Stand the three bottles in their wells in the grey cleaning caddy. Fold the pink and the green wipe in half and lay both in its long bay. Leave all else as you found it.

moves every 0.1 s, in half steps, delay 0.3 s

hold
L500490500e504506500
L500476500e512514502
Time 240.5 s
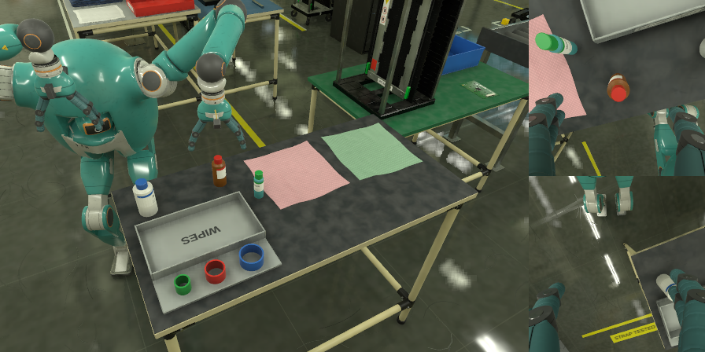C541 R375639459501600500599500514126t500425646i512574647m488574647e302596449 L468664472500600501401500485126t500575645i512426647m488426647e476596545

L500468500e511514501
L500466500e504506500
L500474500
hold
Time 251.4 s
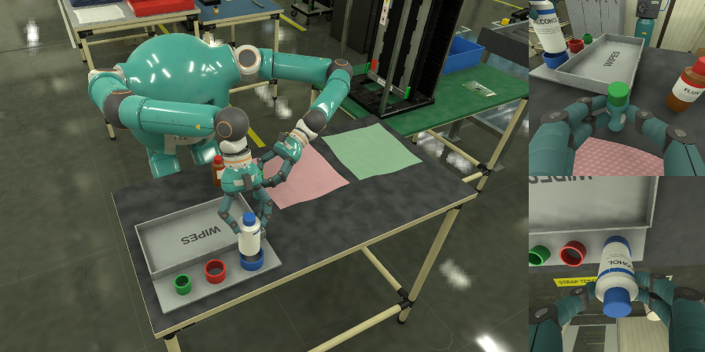C541 R495663395515594470589500546042t500469645i512528647m488528647e420620446 L501683458435547441433500574018t500518645i512481647m488485646e567650562

R499500497
R500504496
R503508495
R502508496498500499500
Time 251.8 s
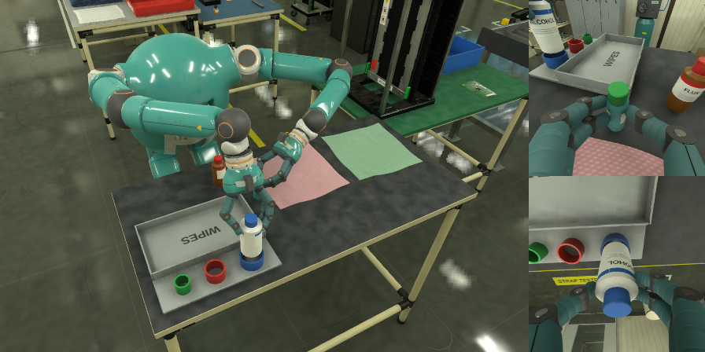C541 R495663395515594470589500546042t500469645i512528647m488528647e420620446 L501683458435547441433500574018t500518645i512481647m488485646e567650562

R501508498
R499510497
R501510498
R500508500
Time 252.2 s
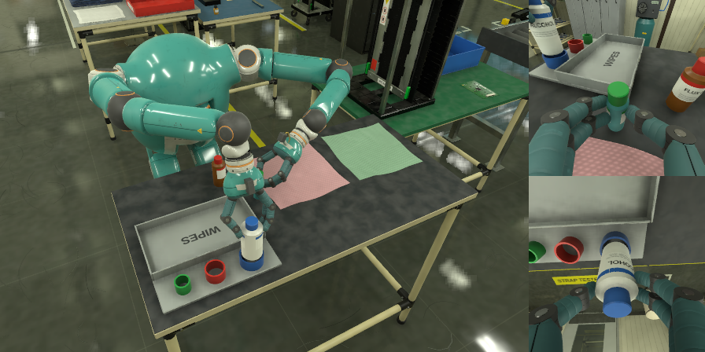C541 R495665394516594469589500546042t500469645i512528647m488528647e420621446 L501683458435547441433500574018t500518645i512481647m488485646e567650562

R500508500
R500510500
R500510500
R500510500
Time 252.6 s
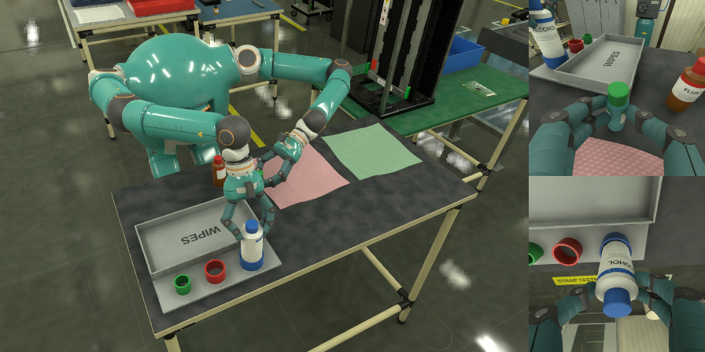C541 R495667394516594469589500546042t500469645i512528647m488528647e420622445 L501683458435547441433500574018t500518645i512481647m488485646e567650562

R498510499
R498510499
R500510500
R500510500
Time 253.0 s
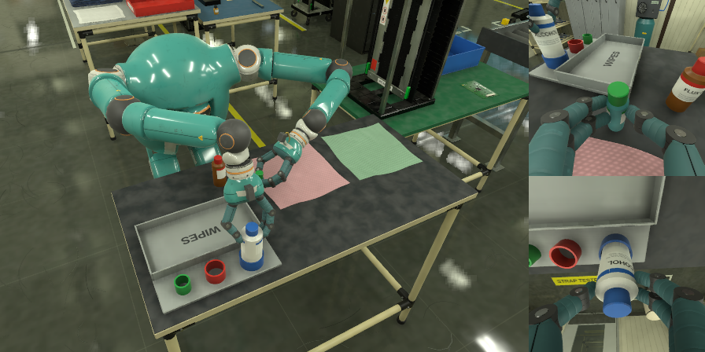C541 R495669394516594469589500546042t500469645i512528647m488528647e420623445 L501683458435547441433500574018t500518645i512481647m488485646e567650562

R500510500
R500510500
R500510500
R500510500
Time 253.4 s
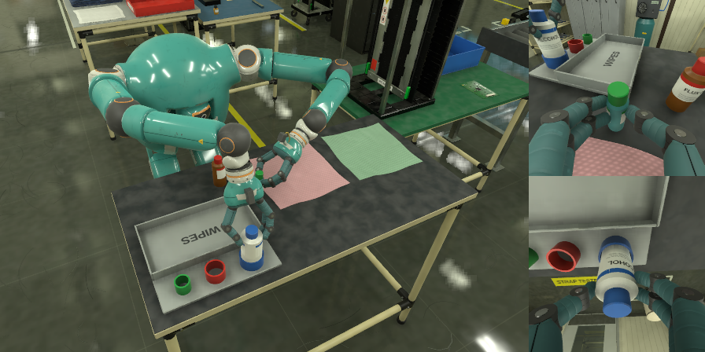C541 R495672394516594469589500546042t500469645i512528647m488528647e419625444 L501683458435547441433500574018t500518645i512481647m488485646e567650562

R500508500
hold
hold
R500500500
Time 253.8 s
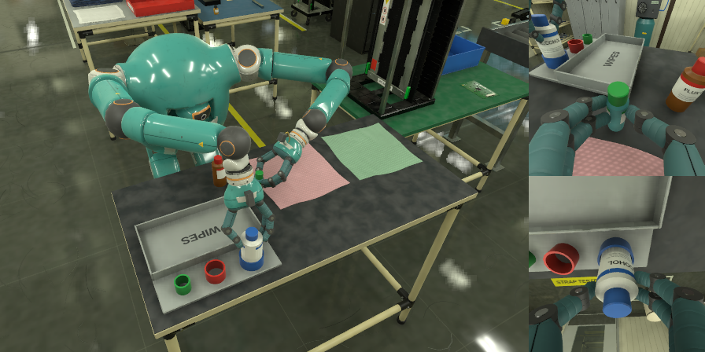C541 R495673394516594469589500546042t500469645i512528647m488528647e419625444 L501683458435547441433500574018t500518645i512481647m488485646e567650562

hold
hold
hold
R500498500
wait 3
R500500500t500514496i500488497m500488497
Rt500505499i500496499m500496499 Li500517493
Rt500499500i500501500m500501500
Rt500498500i500502500m500502500
Rt500497500i500503500m500503500
Rt500497500i500504500m500504500
Rt500496500i500506500m500505500
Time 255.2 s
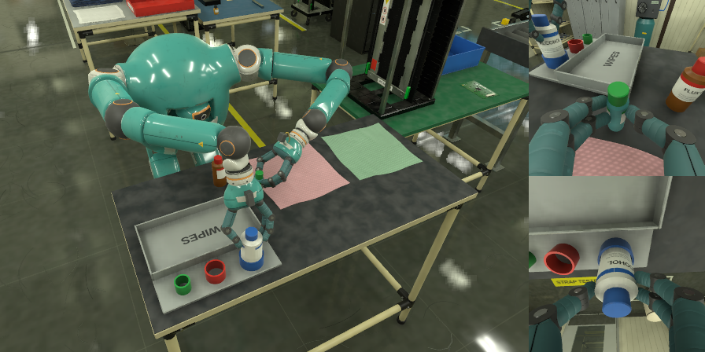C541 R495673394516594469589500546046t500467645i512530647m488530647e419625444 L501683458435547441433500574018t500518645i512481647m488485646e567650562

Rt500498500i500504500
Rt500500501
Rt500501500
hold
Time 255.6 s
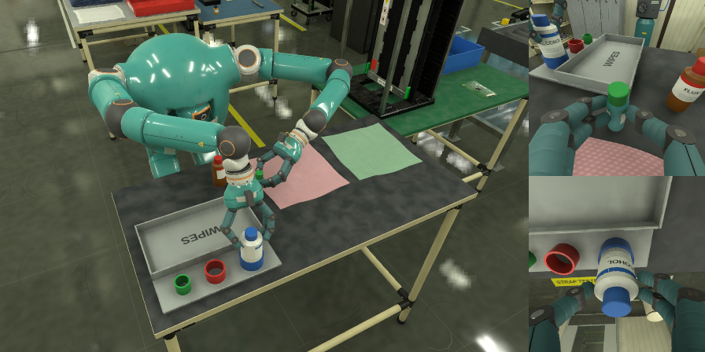C541 R495673394516594469589500546055t500463645i512535647m488535647e419625444 L501683458435547441433500574018t500518645i512481647m488485646e567650562

hold
R496484507t500492500i500508500m500509500
R492466516t500489500i500511500m500511500
R482454538
R473454565
R464470590e436466484
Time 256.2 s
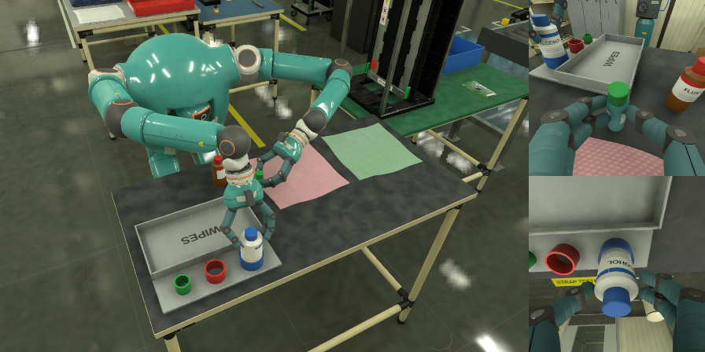C541 R494671395516594469589500546062t500460645i512539647m488539647e417623444 L501683458435547441433500574018t500518645i512481647m488486646e567650562

R459488607e434466488
R456500617
R453500622
R452502624504500500500
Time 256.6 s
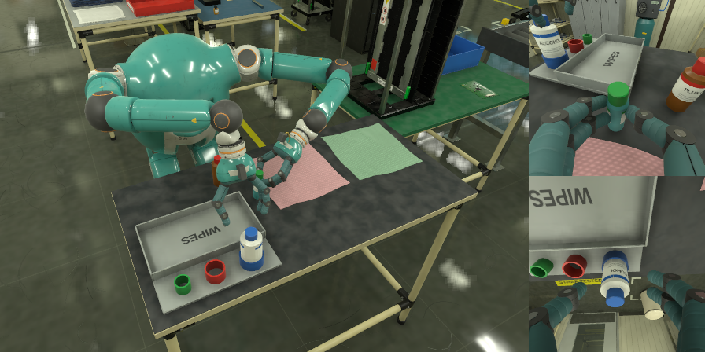C541 R489663410516593468589500546076t500453645i512546647m488546647e405616441 L501683458435547441433500574018t500518645i512481647m488485646e567650562

R452500624e473476504
R454500625e488472510
R454500625e498472512
R457500620e507474513
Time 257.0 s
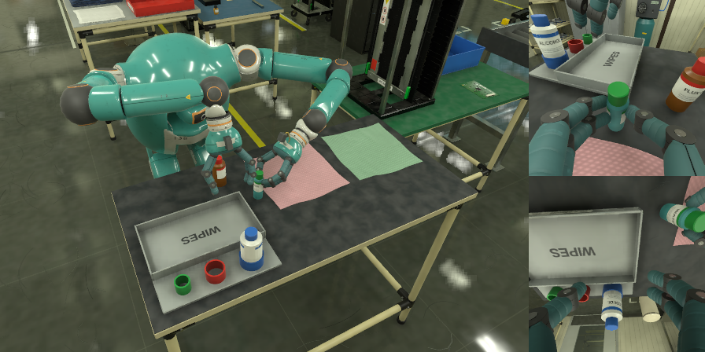C541 R479663436517594469589499546076t500453645i512546647m488546647e396611440 L501683458435547441433500574018t500518645i512481647m488486646e567651562

R459500612e515474515
R468500587e517478516
R478502559
R489502530
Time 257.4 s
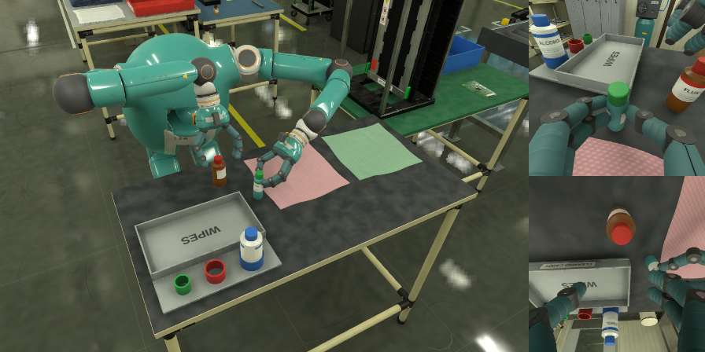C541 R470663463517594469589499546076t500453645i512546647m488546647e397605443 L501683458435547441433500574018t500518645i512481647m488486646e567650562

R497500510
hold
hold
R505520496t500505500i500495500m500495500
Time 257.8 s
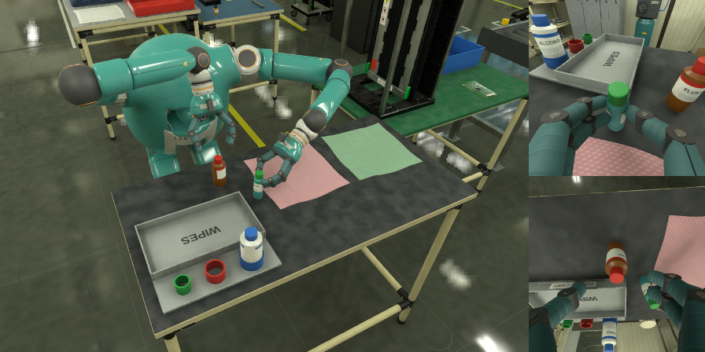C541 R466663473516594470589499546076t500453645i512546647m488546647e399603445 L501683458435547441433500574018t500518645i512481647m488486646e567651562

R507542490
R507554486t500505500i500495500m500495500
R507552486t500505500i500495500m500495500
R507548486t500505500i500495500m500495500
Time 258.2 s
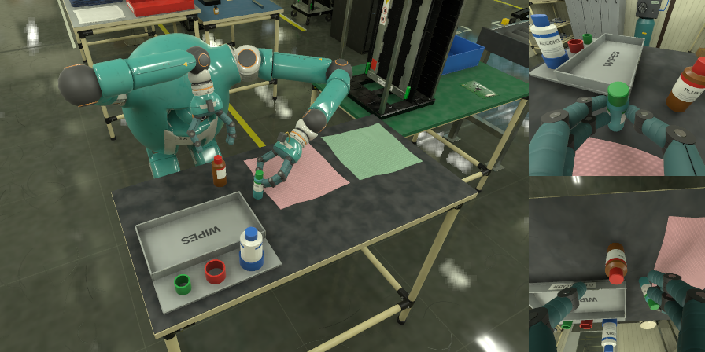C541 R466666473516594470589499546072t500455645i512544647m488544647e400606444 L501683458435547441433500574018t500518645i512481647m488486646e567651562

R508540489t500505500i500495500m500495500
R504524493t500505500i500495500m500495500
Rt500505500i500495500m500495500
Rt500505500i500495500m500495500
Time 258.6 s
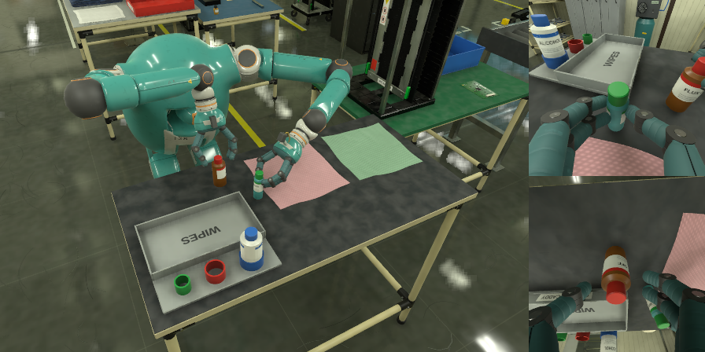C541 R468677470516594470589500546060t500461645i512538647m488538647e401612441 L501683458435547441433500574018t500518645i512481647m488486646e567651562

Rt500505500i500495500m500495500
Rt500505500i500495500m500495500
Rt500505500i500495500m500495500
Rt500505500i500495500m500495500
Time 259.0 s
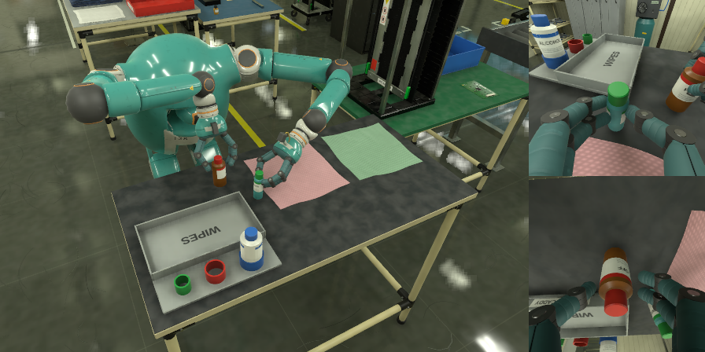C541 R468679469516594470589499546049t500467645i512533647m488533647e401613441 L501683458435547441433500574018t500518645i512481647m488486646e567651562

Rt500505500i500495500m500495500
Rt500505500i500495500m500495500
Rt500501500i500495500m500495500
Rt500503499i500497499m500498499
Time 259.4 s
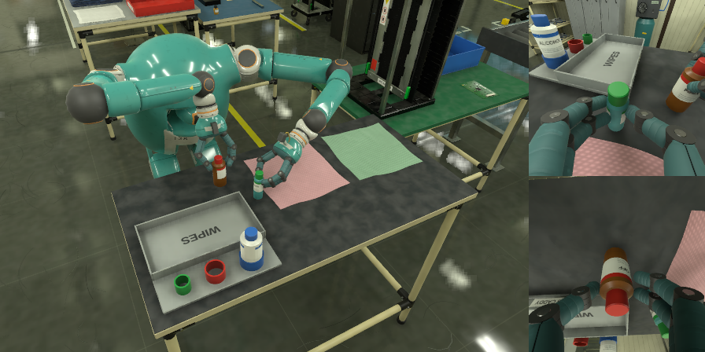C541 R468679469516594470589499546038t500472645i512527647m488527647e401613441 L501683458435547441433500574018t500518645i512481647m488485646e567651562

Rt500511497i500493498m500493498
Rt500518494i500489496m500489496
Rt500520493i500486496m500487496
Ri500485496m500486496
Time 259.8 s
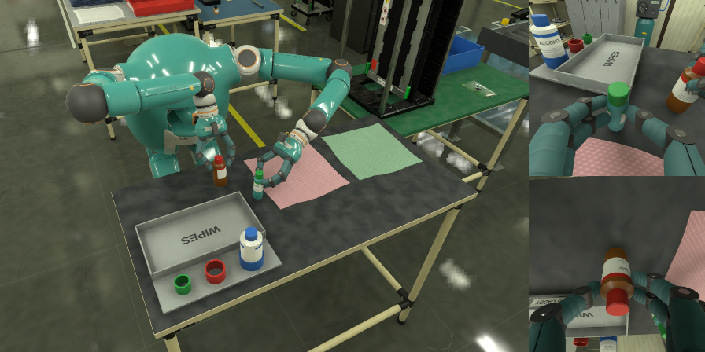C541 R468679469516594470589499546035t500473646i512525647m488524647e401613441 L501683458435547441433500574018t500518645i512481647m488486646e567651562

Rm500486496
hold
hold
R501480498
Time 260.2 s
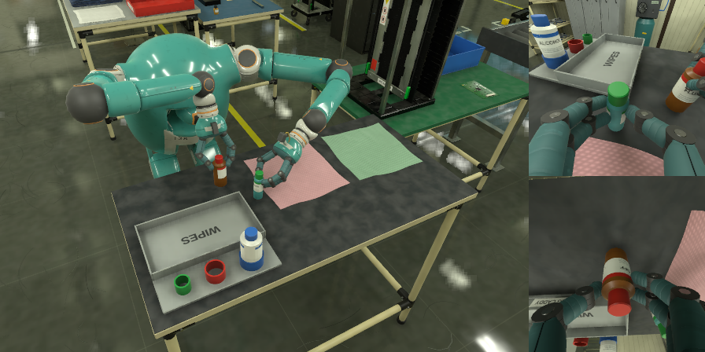C541 R468679469516594470589499546031t500476645i512524647m488524646e401613441 L501683458435547441433500574018t500518645i512481647m488486646e567651562

R502458492e487474507
R503442468e472470506
R506436442
R506440415
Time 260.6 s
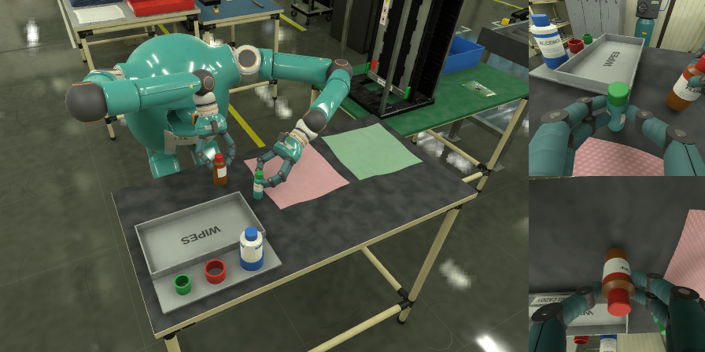C541 R469675469516594470589499546031t500476645i512524647m488524646e400610442 L501683458435547441433500574018t500518645i512481647m488486646e567650562

R508450396
R509472385
R509492385e478516491
R509504385e482518491
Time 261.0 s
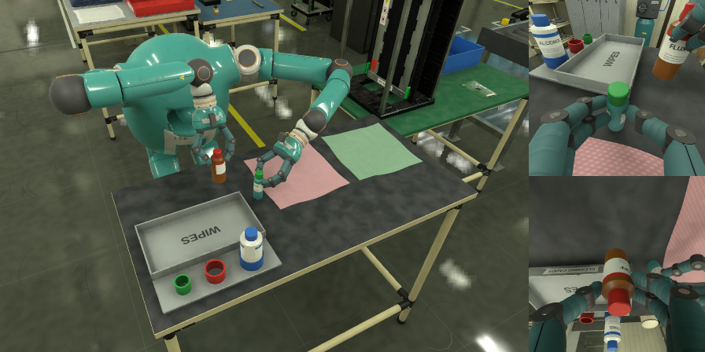C541 R470662452516594470589499546031t500476645i512524647m488524646e391608441 L501683458435547441433500574018t500518645i512481647m488486646e567650562

R509506385e493518492
R509510385
R509508385
R509510385
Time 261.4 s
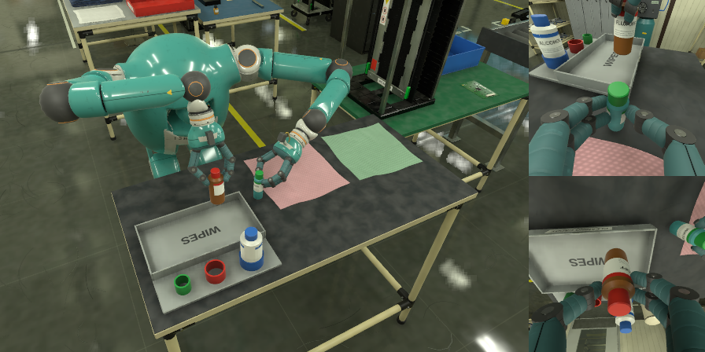C541 R471662427516594471589499546031t500476645i512524647m488524646e388612439 L501683458435547440433500574018t500518645i512481647m488486646e567650562

R510508387
R510508392
R509506398497500501500e546514504
R508504421e542510506
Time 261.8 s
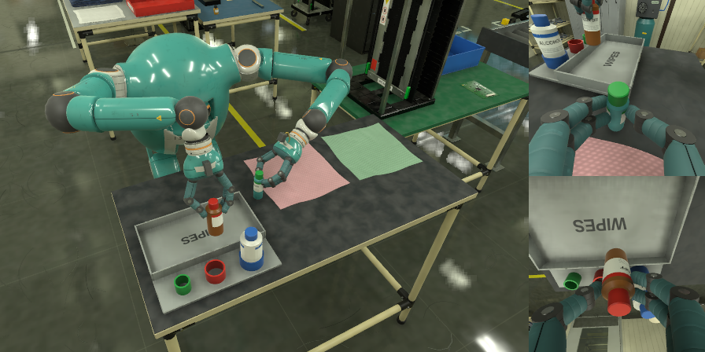C541 R472664401516594471589499546031t500476645i512524647m488524646e392618437 L501683458435547440433500574018t500518645i512481647m488486646e567650562

R507502449e531506505
R504502475
hold
hold
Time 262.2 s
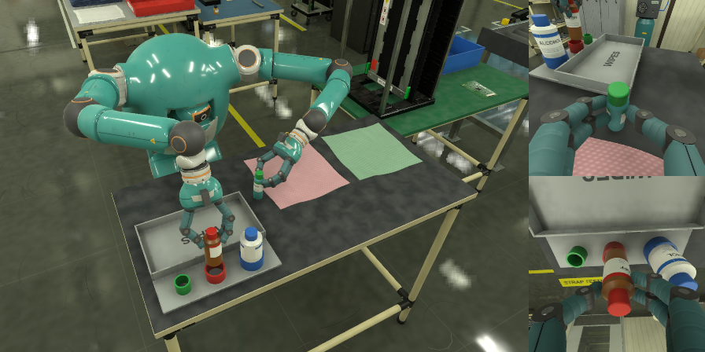C541 R473665384515594470589500546031t500476645i512524647m488524646e400621438 L501683458435547441433500574018t500518645i512481647m488486646e567650562

Lt500484494i500518492m500511496
hold
hold
hold
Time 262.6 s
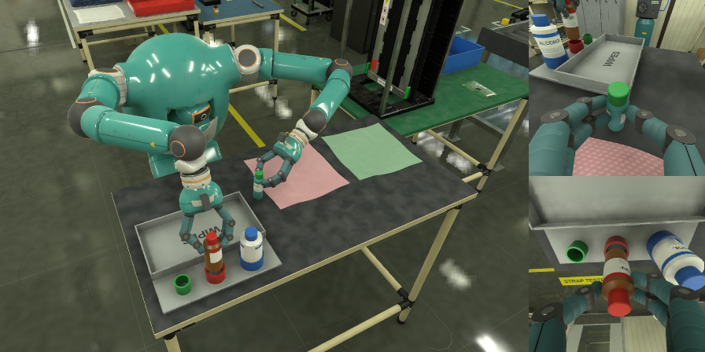C541 R473666383515594470589500546031t500476645i512524647m488524646e401621438 L501683458435547441433500574018t500518645i512481647m488486646e567650562

R500502500503500499500
R500506500
R500508500503500499500
R502508501
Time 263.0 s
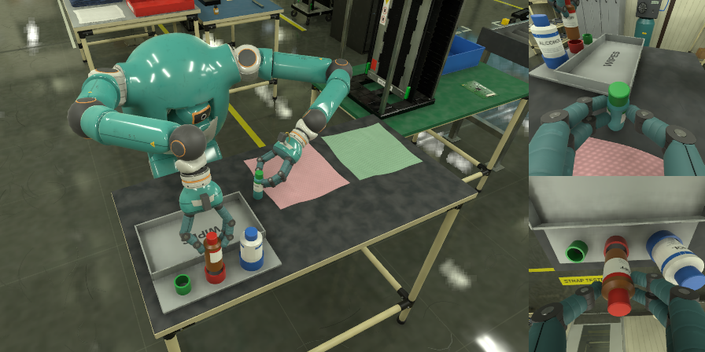C541 R473666383516594470589500546031t500476645i512524647m488524646e401621438 L501683458435547441433500574018t500519645i512482646m488486646e567650562

R502508501
R500510500
R500510500
R500510500
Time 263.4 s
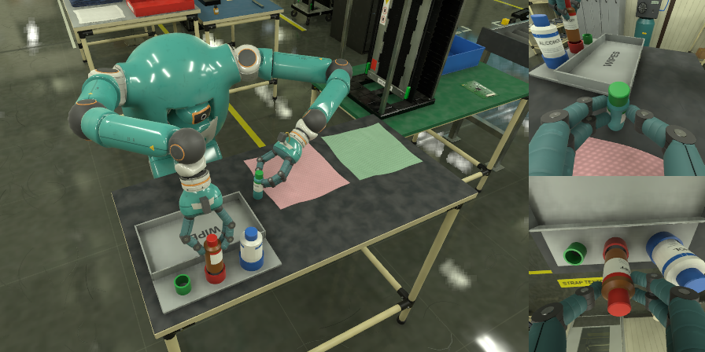C541 R474668383516594471589499546031t500476645i512524647m488524646e401622438 L501683458435547441433500574018t500519645i512482646m488486646e567650562

R499510502
R499512502
R498510499
R500510500
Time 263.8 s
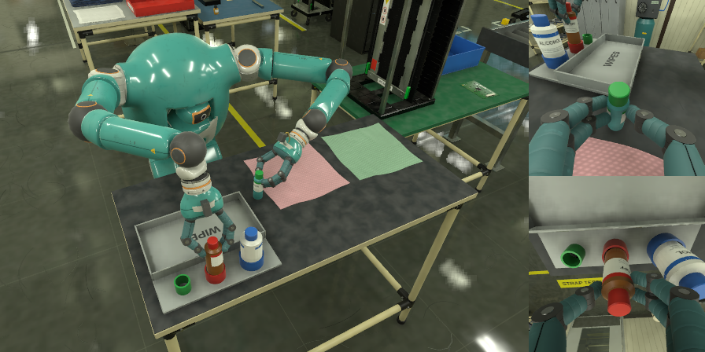C541 R474670383516594471589499546031t500476645i512524647m488524646e400623437 L501683458435547441433500574018t500519645i512482646m488486646e566650562

R500510500
R500510500
R500510500
R500510500
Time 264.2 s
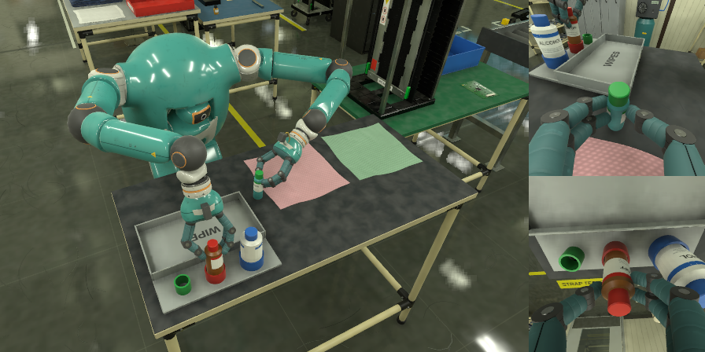C541 R474672383516594471589499546031t500476645i512524647m488524646e400625437 L501683458435547441433500574018t500519645i512482646m488486646e567650562

R500510500
R500510500
R500510500
R500508500
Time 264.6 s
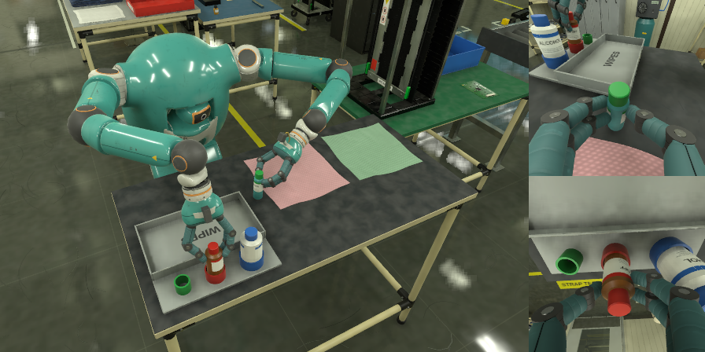C541 R474675383516594471589499546031t500476645i512524647m488524646e400626437 L501683458435547441433500574018t500519645i512482646m488486646e567650562

hold
hold
Rt500509498i500492498m500493499
Rt500500501i500499500m500499500
Rt500499500i500502500m500501500
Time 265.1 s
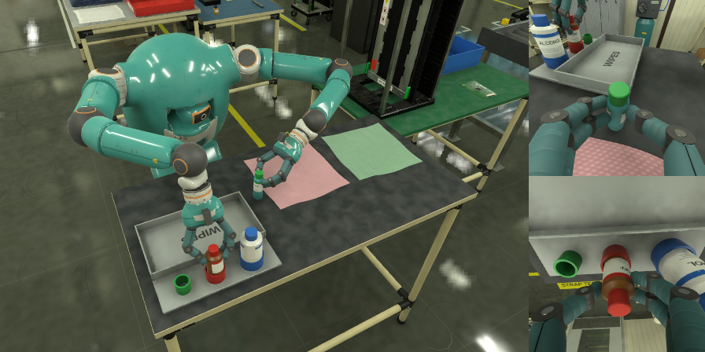C541 R474676383516594471589499546031t500476645i512524647m488524646e400626437 L501683458435547441433500574018t500519645i512482646m488486646e566650562

Rt500498500i500503500m500503500
Rt500497499i500504500m500504500
hold
hold
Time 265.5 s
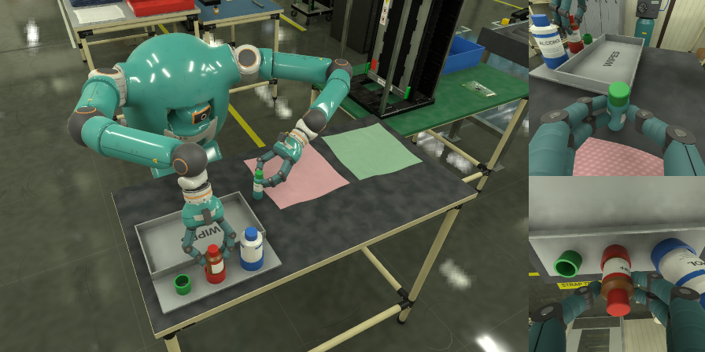C541 R474676383516594471589499546036t500473646i512526647m488525647e400626437 L501683458435547441433500574018t500519645i512482646m488486646e567650562

Rt500499500m500501500
Rt500499500m500501500
hold
Rm500501500
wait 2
R497486505t500491501i500509500m500508500 L498482499
R493470510t500483501i500517500m500517500 L494460494
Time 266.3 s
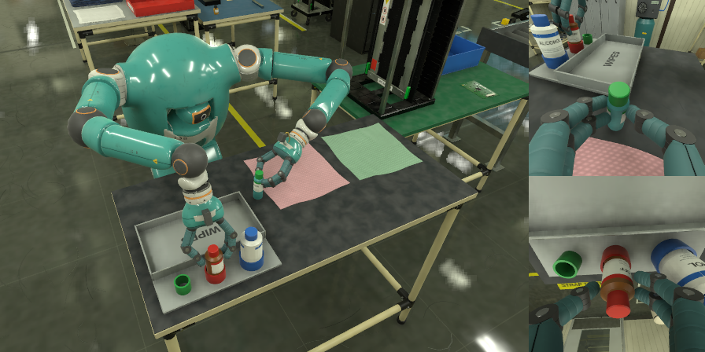C541 R474676383516594471589499546042t500470645i512529647m488529647e400627437 L501683458435547441433500574018t500519645i512482646m488486646e567650562

R482454517t500482500i500518500m500518500 L477442483500490500500
R471450525501498498500 L461438470500480500500
R456458531502492496500e436472498 L449442455500476500500
R444474534502486496500 L443452445500476500500
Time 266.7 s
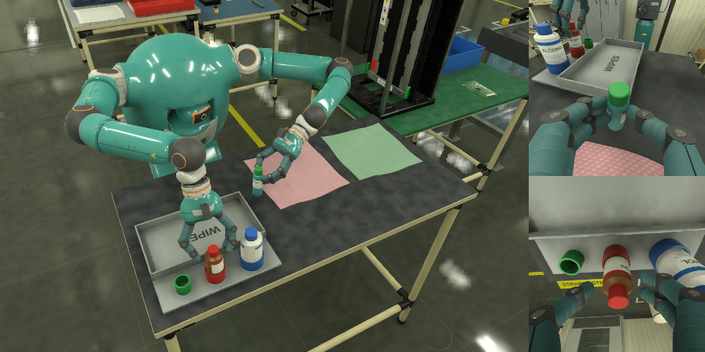C541 R472671385516594471589499546069t500456646i512542647m488542647e397624437 L499676456436547439431500572018t500519645i512482646m488486646e566647560

R434486535500484496500 L441462437500472500500e481496413
R428486539501484494500 L446474426500466500500e472524399
R423488543501482494500 L449482417499462502500e460534388
R415490545501480494500 L449488405499460502500
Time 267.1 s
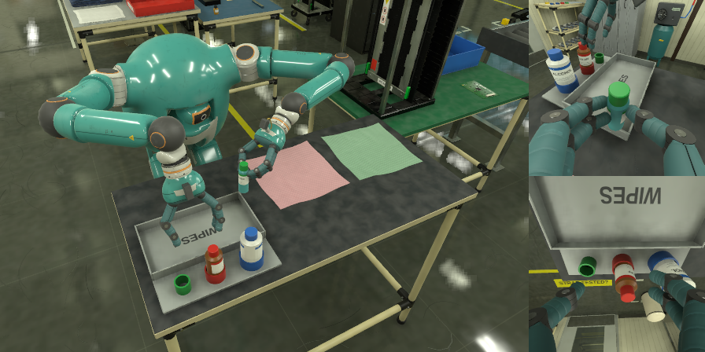C541 R461664393521594473585496553080t500451645i512548647m488548647e380619436 L487666445449548429419500558018t500519645i512482646m488486646e564641545

R409486547502480492500 L445488394500458500500
R406488550504480493500 L443494393500458500500
R407486552503480495500 L444496391500456500500
R407486552501478494500 L447500391500454500500
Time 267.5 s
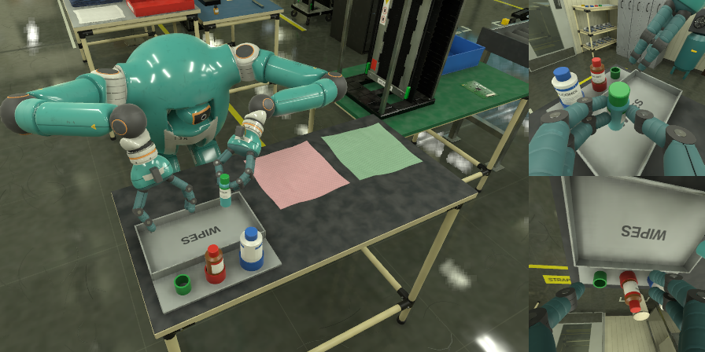C541 R443661403530592476576492564080t500451645i512548647m488548647e356620441 L476663425470548417406500534018t500519645i512482646m488486646e551647520

R408486551502478492500 L450506390498452499500
R406486550502480492500 L455514392498458499500
R409488549503480495500 L462520396500466500500e369488444
R424488541503482495500 L473524409500472500500e379474459
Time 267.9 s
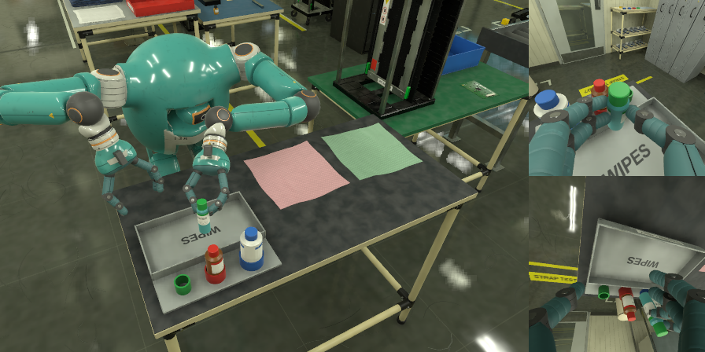C541 R424658414538591482565488575080t500451645i512548647m488548647e334620453 L464663401499547412400500502018t500519645i512482646m488486646e525648497

R439490533502486496500 L480526422500476500500e384466470
R452494527502488496500 L485524433500478500500e387472483
R462494521501492498500 L490518447500482500500e392480490
R472496515501494498500 L495514463500488500500e417492499
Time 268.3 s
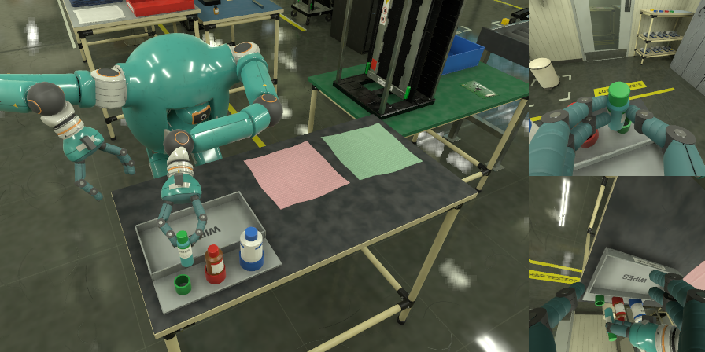C541 R407656424544589488554485583080t500451645i512548647m488548647e319620468 L457667382518547414402500480018t500519645i512482646m488486646e498643487

R487498507 L500508482500494500500t500483493i500516494e454498498
hold
hold
R500500500
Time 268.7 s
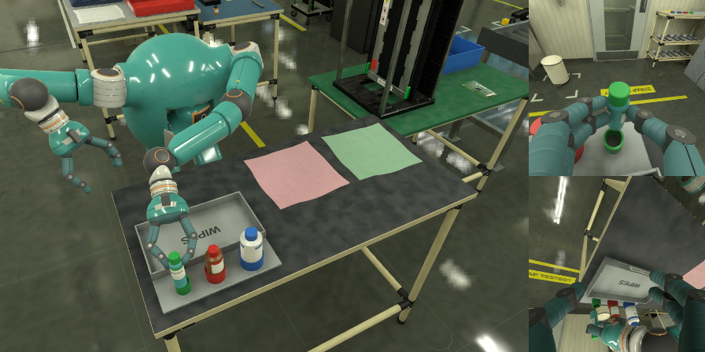C541 R401655428546588490550484585080t500451645i512548647m488548647e315620475 L455670374526547416404500471018t500519645i512482646m488486646e480641487

L502502505504500502500
L499500520509500505500
L498500529511500506500
L499500520507500504500
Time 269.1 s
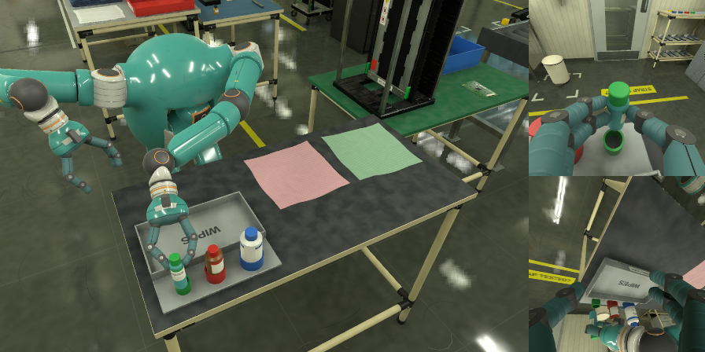C541 R401655428546588490550484585080t500451645i512548647m488548647e315620475 L455670374526548416404500471018t500519645i512482646m488486646e481641487

hold
hold
hold
L501500498
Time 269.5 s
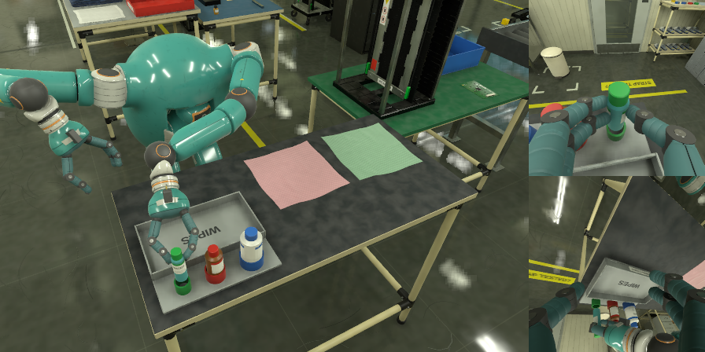C541 R401655428546588490550484585080t500451645i512548647m488548647e315620475 L455670378525553419404499471018t500519645i512482646m488486646e485639486

L501502494
L502506492
L502508492
L501510494
L500510496
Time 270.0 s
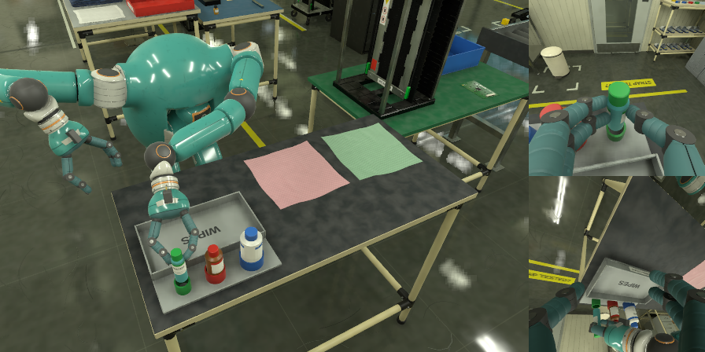C541 R401655428546588490550484585080t500451645i512548647m488548647e315620474 L455670377525553419404499471018t500519645i512482646m488486646e483640486

L501512498
L500512500
L500512500
L500514500
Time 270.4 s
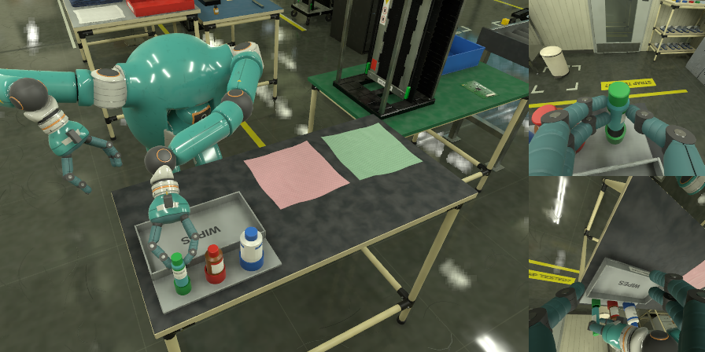C541 R401655427546588490550484585080t500451645i512548647m488548647e315620474 L456673376525553419404499471018t500519645i512482646m488486646e482641487

L500500500500500500500
hold
hold
hold
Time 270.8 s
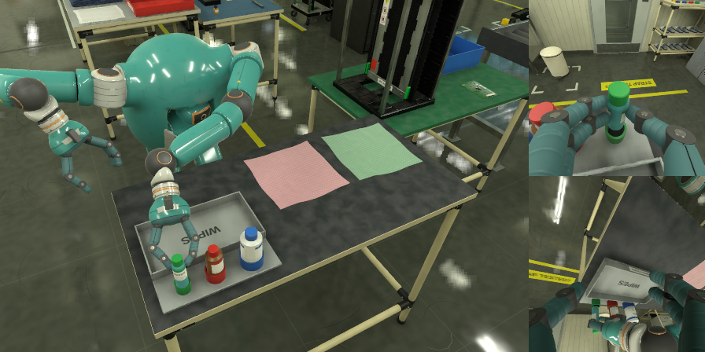C541 R401655428546588490550484585080t500451645i512548647m488548647e315620475 L456673376525552418404499471018t500519645i512482646m488486646e482642487

hold
hold
L500492500502500501500
L500484500
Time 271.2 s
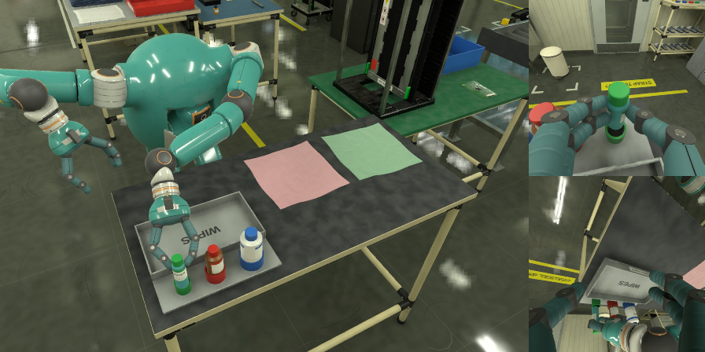C541 R401655428546588490550484585080t500451645i512548647m488548647e315620474 L456673376525552418404499471018t500519645i512482646m488486646e482641486

L500484500
hold
hold
hold
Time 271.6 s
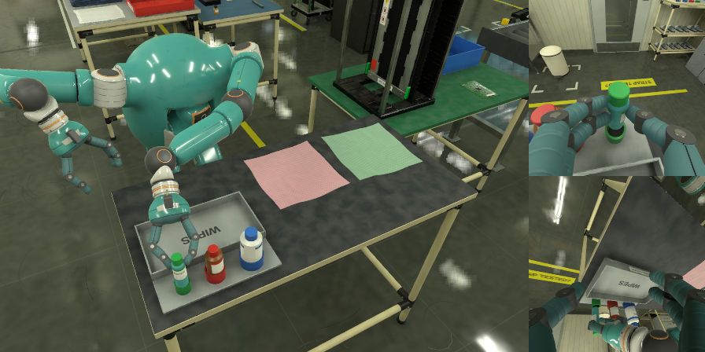C541 R401655427546588490550484585080t500451645i512548647m488548647e315620474 L455671376524553419404499471018t500519645i512482646m488486646e482640487

hold
L498502504503500499500
L497504505
L496506507504500500500
L498508504t500483493i500517493m500509497
L499510502
